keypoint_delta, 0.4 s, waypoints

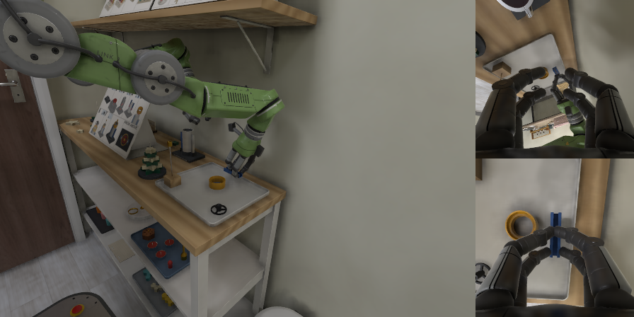R 16 349 709, -29 92 25, 61 -2 79, 0, tips 18 -5 145, 18 5 145, -18 13 146, -18 -13 146. L -117 215 844, 41 86 -31, 86 -26 44, 27, tips 18 22 147, 18 -22 147, -18 -21 146, -18 22 147. Base. Camera 403, 3 40 92, 100 -7 0

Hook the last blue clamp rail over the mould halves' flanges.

R449461489493453594499446587t500518490i500473483m500469484r500530484 L500500500495501497503498501t500501500i500499500m500500500r500500500 B500500500
